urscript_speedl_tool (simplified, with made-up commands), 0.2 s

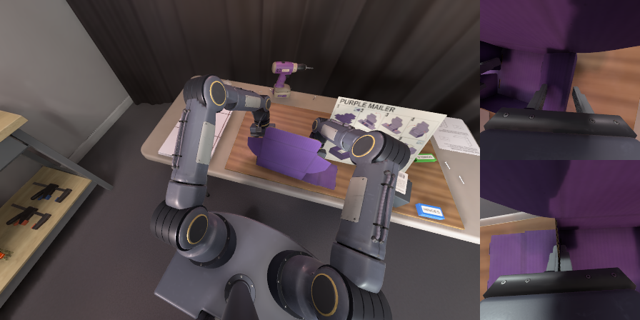R 314 724 392, -16 89 -43, -94 0 34, 2. L 122 682 499, 17 93 -32, -93 26 26, 50. Base. Camera 761, 0 85 53, 100 0 0

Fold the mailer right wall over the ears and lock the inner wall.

right: speedl(in_tool([0.000, 0.000, 0.000, 0.00, 0.00, 0.00]), a=5)
right: rq_move(255)
left: speedl(in_tool([-0.017, 0.010, 0.052, -0.44, 0.04, -0.01]), a=5)
left: rq_move(139)
set_base([0.000, 0.000, 0.00])
